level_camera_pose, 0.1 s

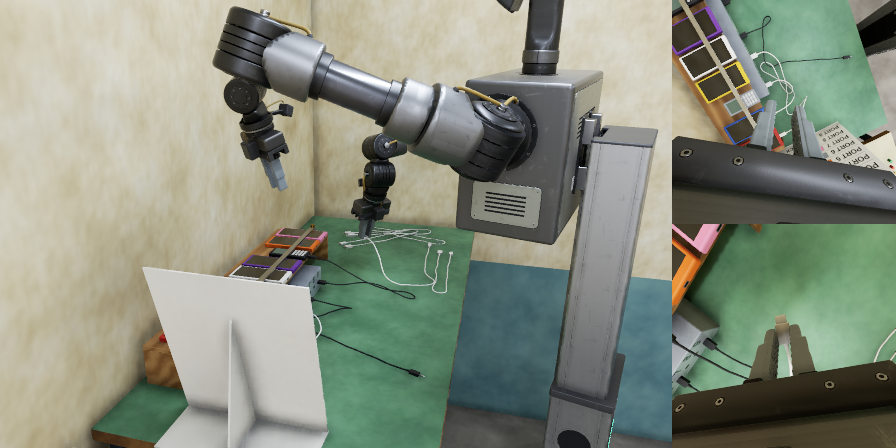R 86 587 1603, -18 95 25, 81 0 58, 15. L -126 310 1167, 26 95 18, 57 0 -82, 20. Base. Camera 732, 0 33 94, 100 0 0
R522647651482595525581500558015 L469578542526595518557500418020 B500500500

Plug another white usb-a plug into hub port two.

R511643638478595521570501571000
